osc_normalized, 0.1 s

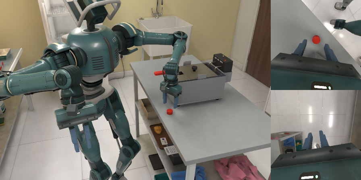R 491 -442 289, 29 -16 -94, -39 -92 4, 24. L 382 195 66, 0 0 -100, -100 8 0, 60. Base. Camera 970 -725 779, -58 64 -50, 75 66 -3

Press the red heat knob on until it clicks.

[0.000, 0.000, 0.000, 0.000, 0.000, 0.000, 0.56, 0.000, 0.000, 0.000, 0.000, 0.000, 0.000, -0.09, 0.000, 0.000, 0.000]
